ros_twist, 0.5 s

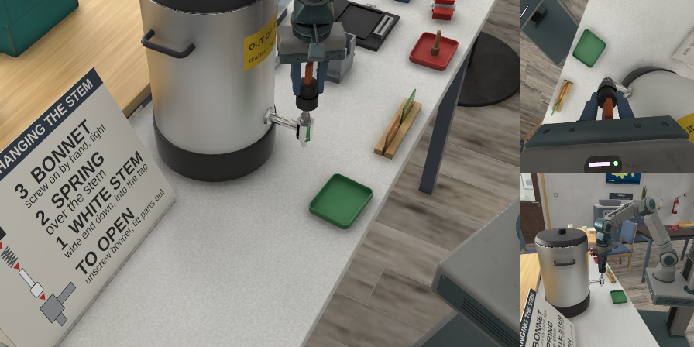R 503 225 231, 0 -1 -100, 56 83 -1, 31. Camera -207 962 1105, 51 -45 -73, -66 -76 1

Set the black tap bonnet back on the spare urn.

twist: {linear: {x: 0.001, y: 0.000, z: -0.061}, angular: {x: 0.00, y: 0.00, z: 0.51}}
gripper: {position: 0.000}
